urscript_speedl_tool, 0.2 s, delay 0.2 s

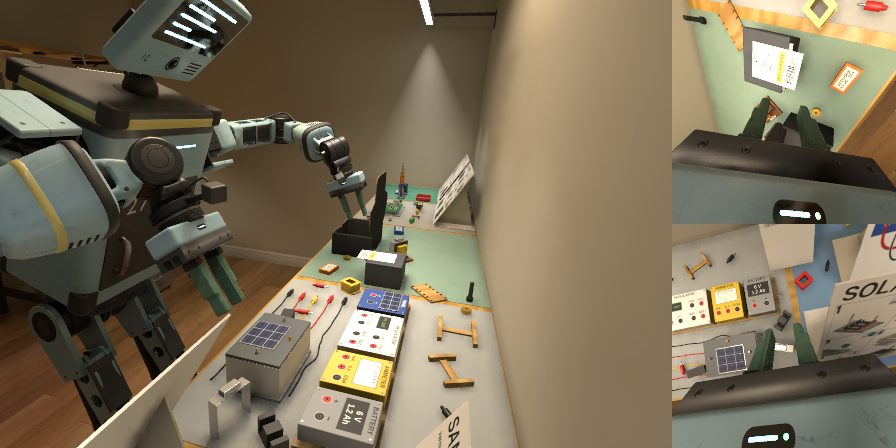R -140 262 482, 52 83 -19, -27 -5 -96, 27. L 79 305 1148, 38 93 -2, -88 36 32, 40. Base. Camera 505, 1 29 96, 100 -5 0

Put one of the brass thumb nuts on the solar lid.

speedl(in_tool([0.000, 0.000, 0.000, 0.00, 0.00, 0.00]), a=5) # right
rq_move(193) # right
speedl(in_tool([-0.165, 0.113, 0.025, -0.33, 0.19, 0.58]), a=5) # left
rq_move(163) # left
set_base([0.000, 0.000, 0.00])
